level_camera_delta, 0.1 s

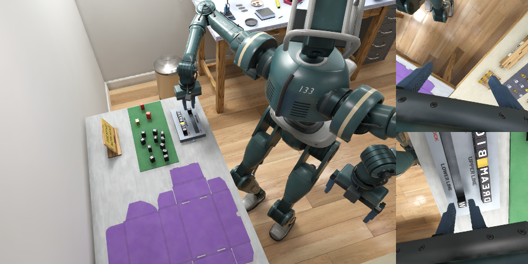R -80 975 964, -1 100 0, -96 -1 -29, 26. L 387 790 383, 0 100 0, 66 0 -75, 110. Base. Camera 1031, -3 77 64, 100 4 0

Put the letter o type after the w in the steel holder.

R493496488500485500500 L500500500 B500500500
